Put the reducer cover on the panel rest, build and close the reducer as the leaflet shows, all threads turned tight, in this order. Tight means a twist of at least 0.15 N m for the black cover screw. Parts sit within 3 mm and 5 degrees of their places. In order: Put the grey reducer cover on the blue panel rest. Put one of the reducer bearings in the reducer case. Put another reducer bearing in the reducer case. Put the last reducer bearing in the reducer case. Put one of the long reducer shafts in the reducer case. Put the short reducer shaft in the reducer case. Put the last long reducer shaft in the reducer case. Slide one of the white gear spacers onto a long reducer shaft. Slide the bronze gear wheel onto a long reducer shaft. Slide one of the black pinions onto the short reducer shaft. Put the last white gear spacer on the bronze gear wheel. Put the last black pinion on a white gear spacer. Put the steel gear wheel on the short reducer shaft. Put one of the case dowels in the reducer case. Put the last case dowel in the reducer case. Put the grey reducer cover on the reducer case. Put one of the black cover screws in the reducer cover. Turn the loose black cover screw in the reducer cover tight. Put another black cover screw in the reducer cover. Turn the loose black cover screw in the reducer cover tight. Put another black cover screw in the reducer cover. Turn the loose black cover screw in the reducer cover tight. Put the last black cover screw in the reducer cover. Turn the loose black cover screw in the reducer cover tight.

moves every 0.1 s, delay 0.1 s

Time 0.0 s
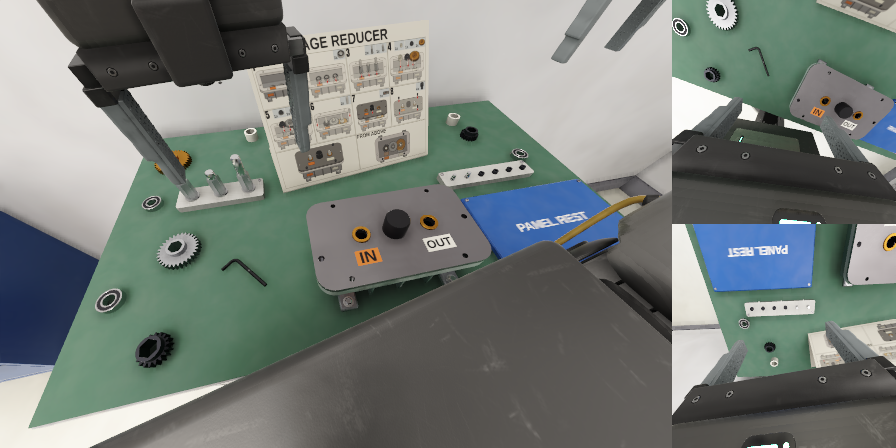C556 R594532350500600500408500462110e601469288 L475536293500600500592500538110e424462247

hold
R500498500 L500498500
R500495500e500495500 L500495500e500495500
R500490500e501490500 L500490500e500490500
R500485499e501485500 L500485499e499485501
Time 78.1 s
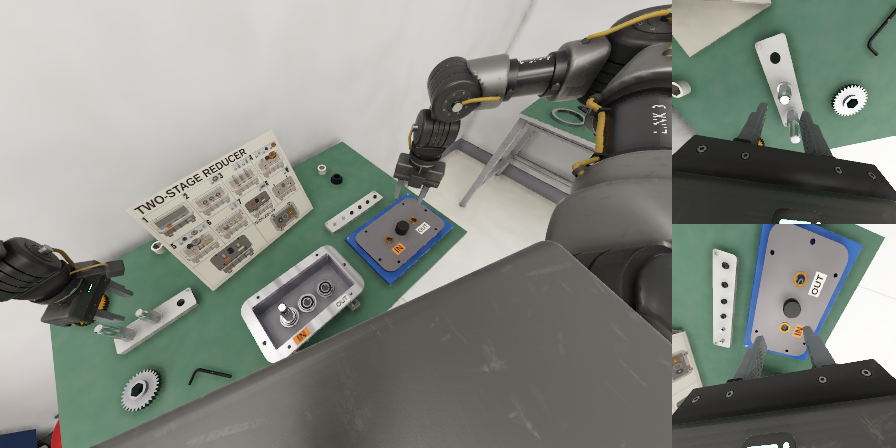C556 R549621355500600500594500465052e604531340 L375633282500600500517500402046e346537237

L501526500501501500500
L500525500
L500524500
L500523500
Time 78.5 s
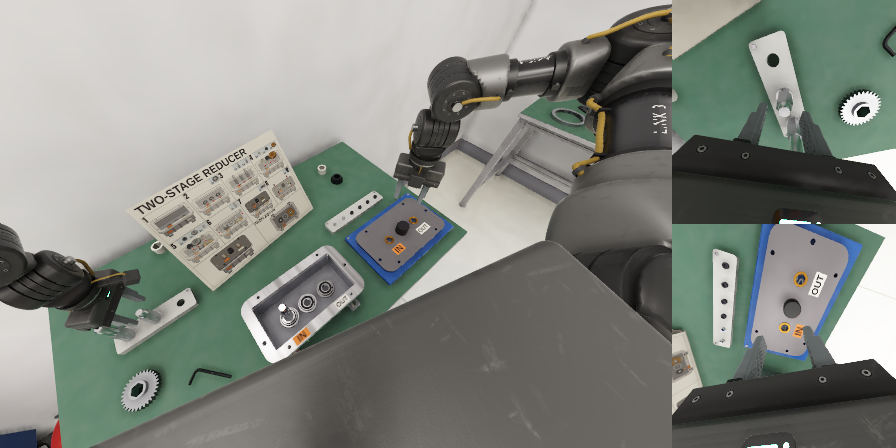C556 R549621355500600500594500465052e604531340 L376644282500600500516500401046e346543239

L500520500e502509506
L500518500
L500513500
L501509499
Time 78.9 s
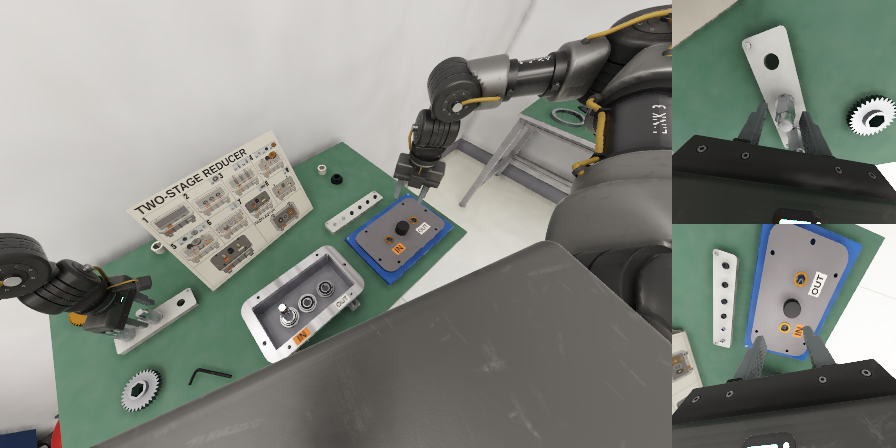C556 R549621355500600500594500465052e604531340 L376652283500600500516500401046e346548241

hold
L500501500
hold
L500500500500500500460
L500500500500500500460
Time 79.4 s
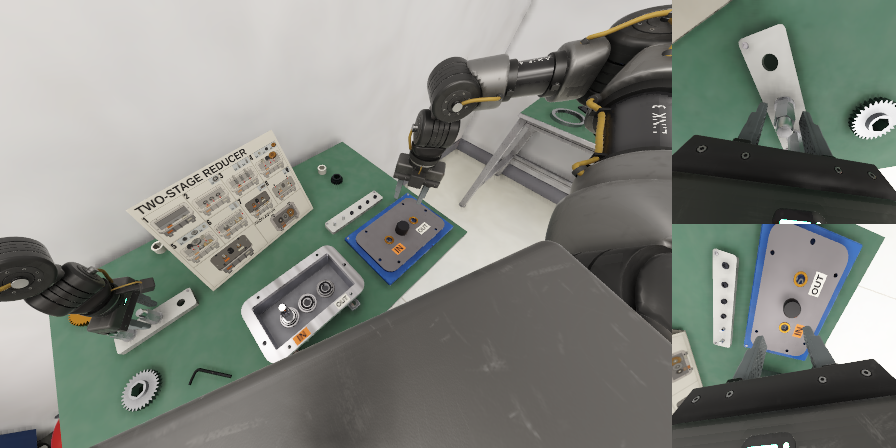C556 R549621355500600500594500465052e604531340 L376654282500600501516501401046e346550241

L500500500500500500460
L500500500500500500470
hold
hold
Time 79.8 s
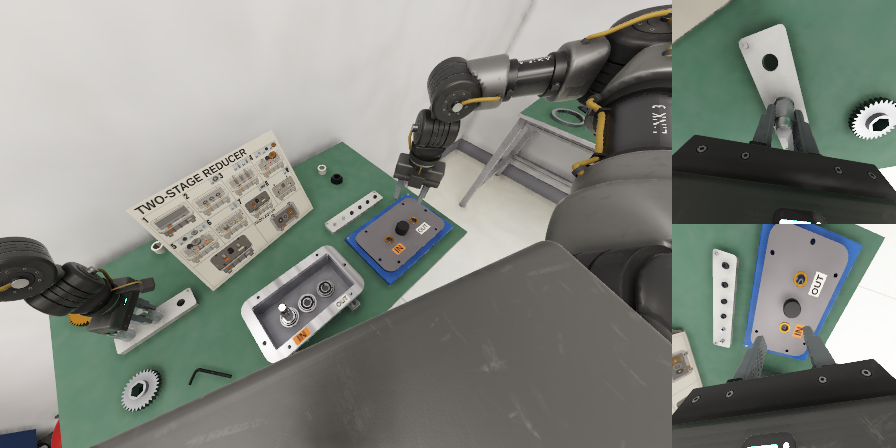C556 R549621355500600500594500465052e604531340 L376654282500600501516501401024e346550241

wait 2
L500496500
L500491500
L500483500
L500476500
L503468500
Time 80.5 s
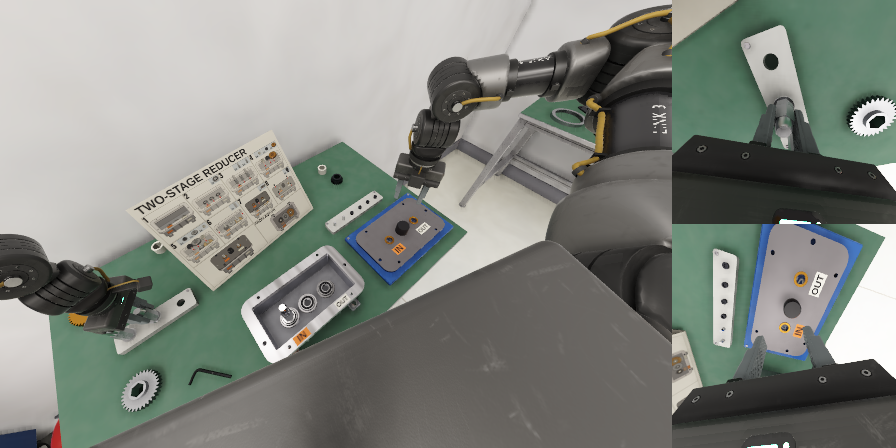C556 R549621355500600500594500465052e604531340 L376651282500600501516501401024e346548240

L506464501
L514465505
L523469508e507479515
L534476512e512481527
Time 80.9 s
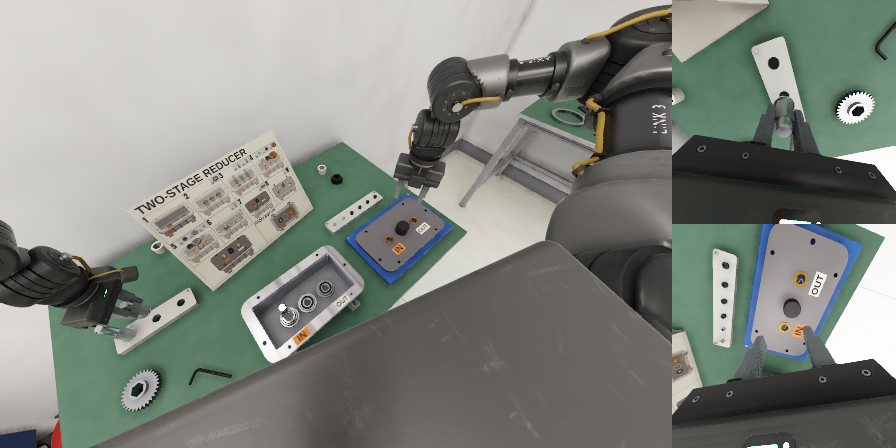C556 R549621355500600500594500465052e604531340 L379637283500600501517501401024e346541239

L544481516e518485538
L553487519e526490549
L558491521e532492554
L561494520e537494555
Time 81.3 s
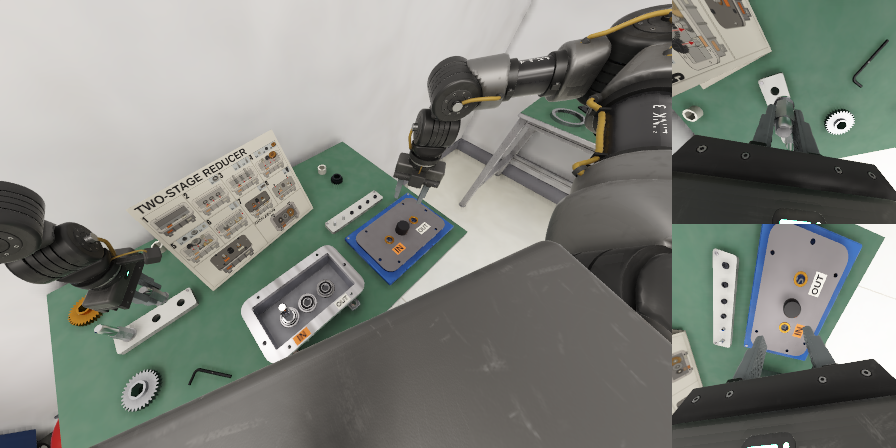C556 R549620355500600500594500465052e604531340 L395629289500600501517501401024e353534254

L563494518e541494553
L563494514e545494549
L562494509
L563493504
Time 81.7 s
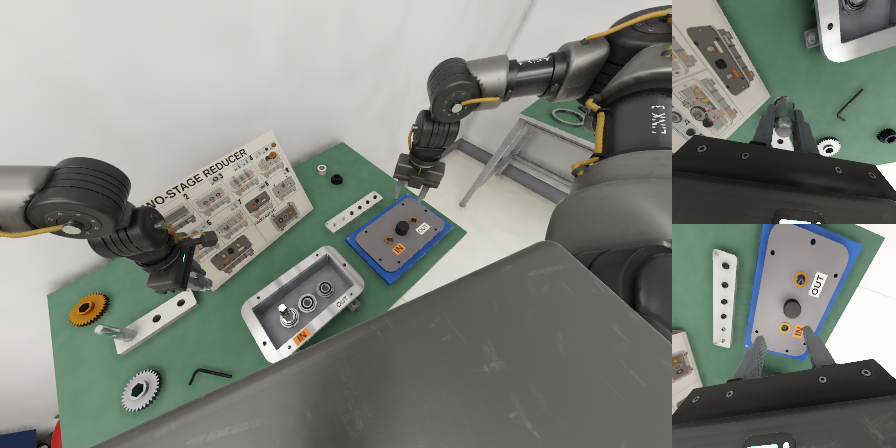C556 R549621355500600500594500465052e604531340 L420627297500600500517501401024e370532276

L564493499
L564493495
L564493492e560494530
L562493491e559495525
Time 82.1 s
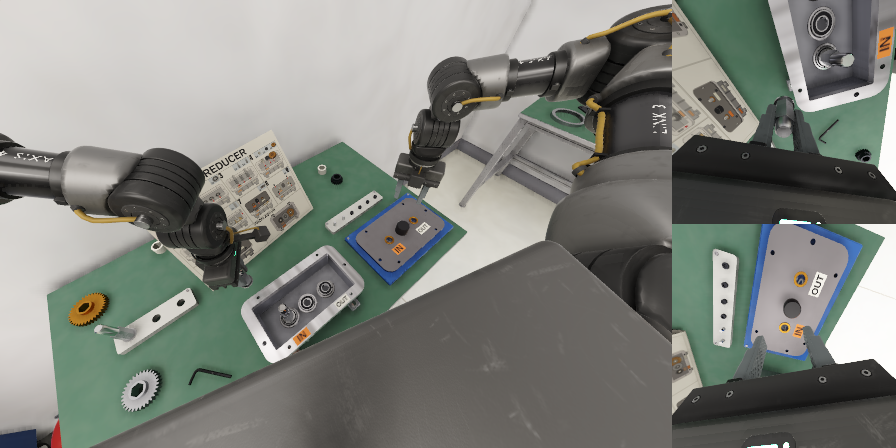C556 R549621355500600500594500465052e604531340 L446625297500600501517501401024e392530292

L558494492e557495519
L548495493e548497513
L538496494e539496508
L525497496
